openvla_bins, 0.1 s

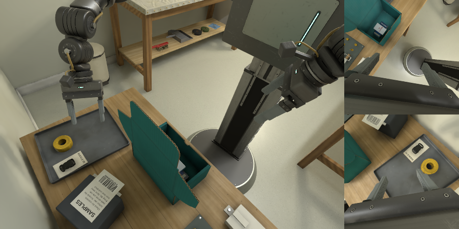R -270 15 645, 4 96 29, -98 10 -19, 75. L 235 -29 511, -45 45 77, 44 -64 63, 110. Base. Camera 1468, 8 -65 -75

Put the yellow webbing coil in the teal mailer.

112 133 127 127 133 133 174 128 128 128 128 128 128 255 128 128 128
